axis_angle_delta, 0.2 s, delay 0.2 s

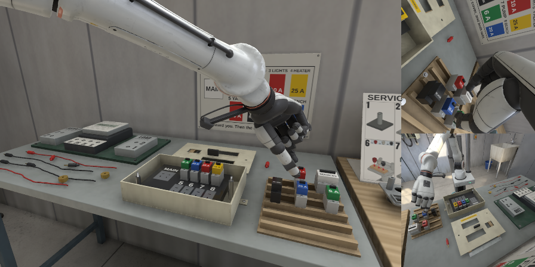R 670 -358 949, 10 -54 -83, 99 16 2, 34, tips 21 29 176, 21 105 178, 9 61 105, -14 57 93, -30 55 84. Base. Camera 108 -402 1189, 84 46 -30, 47 -88 -1

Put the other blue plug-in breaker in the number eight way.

position: 0.2 -2.6 -1.6; rotation: -0.88 -0.47 0.04 0.6; thumb: 0.0 0.0 0.0; index: 0.0 0.0 0.0; middle: 0.0 0.0 0.0; ring: 0.0 0.0 0.0; little: 0.0 0.0 0.0
